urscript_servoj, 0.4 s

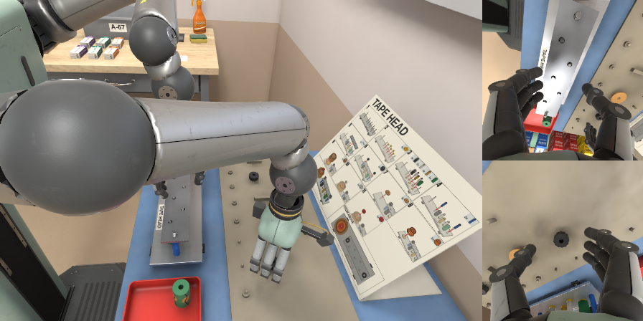R joints 109 24 -125 79 -66 21 -94, 624 -206 48, 1 0 -100, -53 -85 0, 78, tips 0 -53 145, 23 42 146, 0 42 147, -23 41 147. L joints 116 5 -105 106 -70 21 25, 428 -49 120, -1 -2 -100, 98 22 -1, 63, tips 0 41 145, 23 -39 147, 0 -39 147, -23 -39 147. Torso joints 712. Base. Camera 476 -539 583, 14 77 -63, 99 -12 7
servoj([1.9056, 0.4201, -2.1900, 1.3834, -1.1473, 0.3747, -1.6360]) # right
rq_move(97) # right
set_thumb([0.000, -0.053, 0.145]) # right
set_index([0.023, 0.042, 0.146]) # right
set_middle([0.000, 0.042, 0.147]) # right
set_ring([-0.023, 0.041, 0.147]) # right
servoj([2.0170, 0.0849, -1.8322, 1.8507, -1.2156, 0.3665, 0.4281]) # left
rq_move(128) # left
set_thumb([0.000, 0.041, 0.145]) # left
set_index([0.023, -0.039, 0.147]) # left
set_middle([0.000, -0.039, 0.147]) # left
set_ring([-0.023, -0.039, 0.147]) # left
set_torso([0.712])
set_base([0.000, 0.000, 0.0000])

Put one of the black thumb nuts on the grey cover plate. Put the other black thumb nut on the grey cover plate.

servoj([1.9042, 0.4179, -2.1908, 1.3786, -1.1464, 0.3760, -1.6376]) # right
rq_move(152) # right
set_thumb([0.000, -0.038, 0.145]) # right
set_index([0.023, 0.030, 0.147]) # right
set_middle([0.000, 0.031, 0.147]) # right
set_ring([-0.023, 0.029, 0.147]) # right
servoj([1.9934, 0.1691, -1.9214, 1.6817, -1.2303, 0.3891, 0.9306]) # left
rq_move(127) # left
set_index([0.023, -0.040, 0.147]) # left
set_middle([0.000, -0.040, 0.147]) # left
